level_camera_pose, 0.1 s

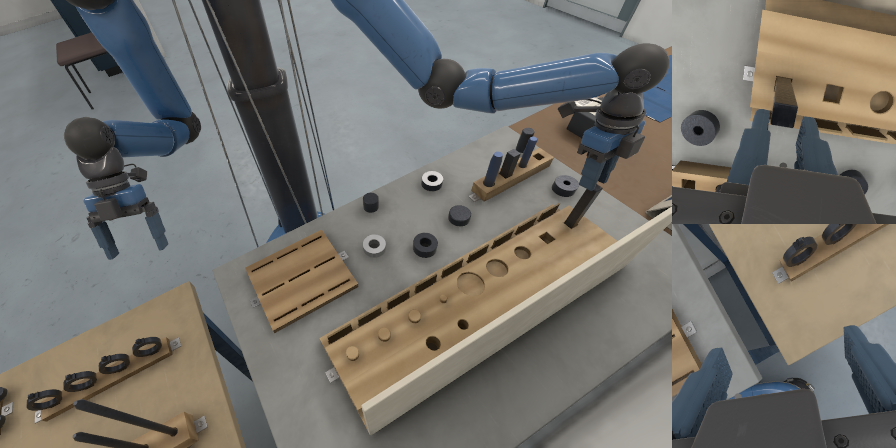R -474 555 404, 7 87 -49, -99 0 -15, 94. L 470 570 512, 8 99 -14, -88 0 -47, 25. Base. Camera 760, -9 79 61, 99 11 0
R382639351507587451401500485094 L617642378508599486412500453025 B500500500

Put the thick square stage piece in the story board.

R381639351 L613643387508599486412500453025
